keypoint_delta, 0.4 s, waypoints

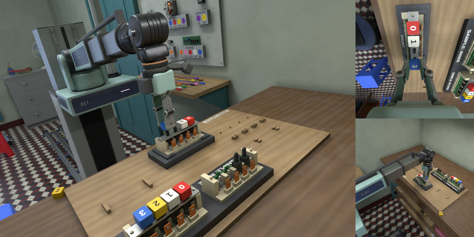R -68 235 559, 0 100 0, 63 0 -78, 23. Base. Camera 352, -6 38 92, 99 15 0

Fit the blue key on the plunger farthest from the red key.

R500508500506500492494500508 B500500500
